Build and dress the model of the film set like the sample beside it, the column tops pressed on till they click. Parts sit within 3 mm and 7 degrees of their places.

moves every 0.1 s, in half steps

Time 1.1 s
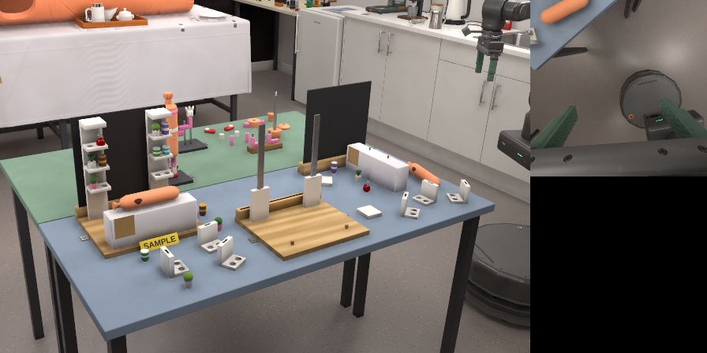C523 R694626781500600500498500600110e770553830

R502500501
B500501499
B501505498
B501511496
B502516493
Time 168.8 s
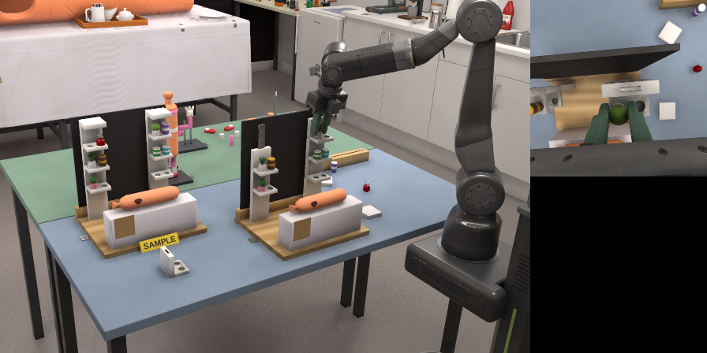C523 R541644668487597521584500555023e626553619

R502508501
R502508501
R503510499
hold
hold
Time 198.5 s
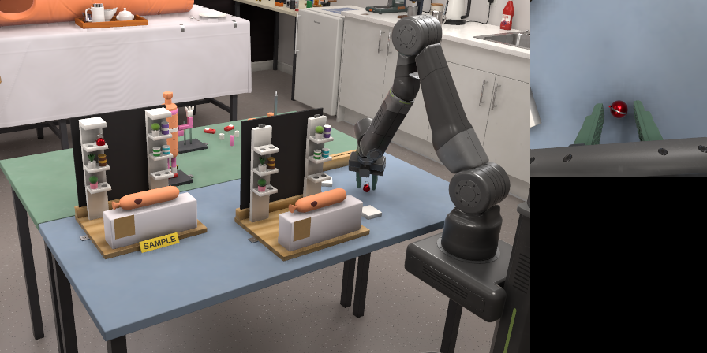C523 R589707715513593535594500467038e601570659

hold
hold
R503498499500500500481
hold
hold
R500498500
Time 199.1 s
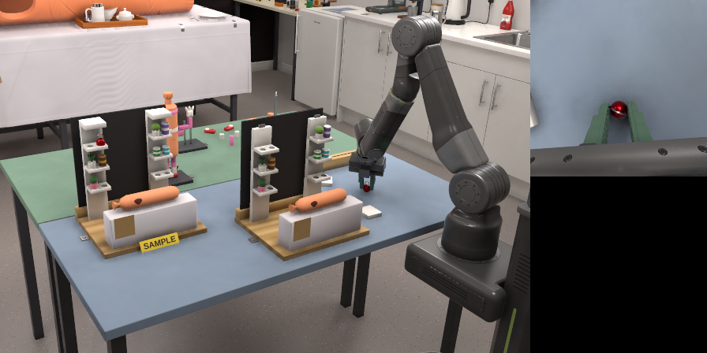C523 R589707715513593535594500467023e601571660

hold
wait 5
R501500498
hold
hold
R501482498
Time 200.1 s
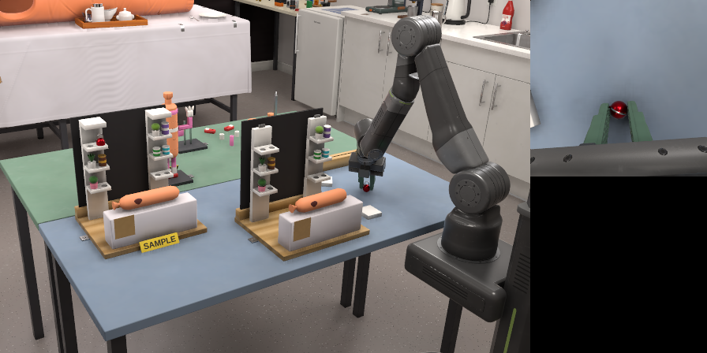C523 R589707715513593535594500467023e601571660

R501462494
R498446478500494500500
R491438461498488499500
R484434441498480499500
R476432426496476498500
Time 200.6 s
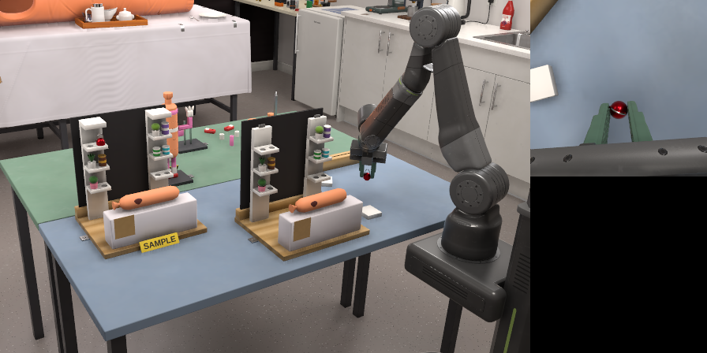C523 R586691705509593536597499477023e608562646

R474432418496474498500
R469432418496472498500
R465434422496470498500
R459436424496470498500
R454436425496470498500
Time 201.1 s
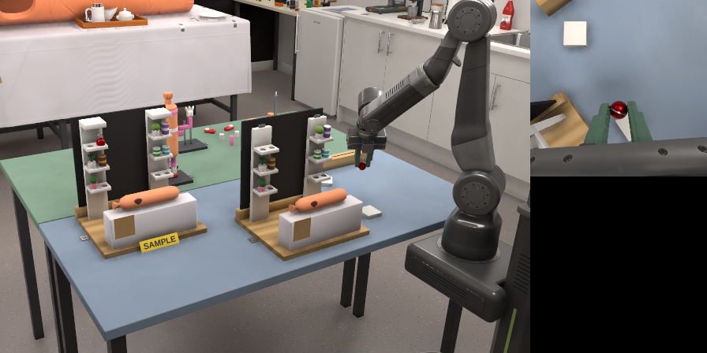C523 R577674684501594535600497504023e624553625

R450436425498468499500
R443438428498466499500
R439440433498466499500
R429442437498464499500
R425444441500464500500
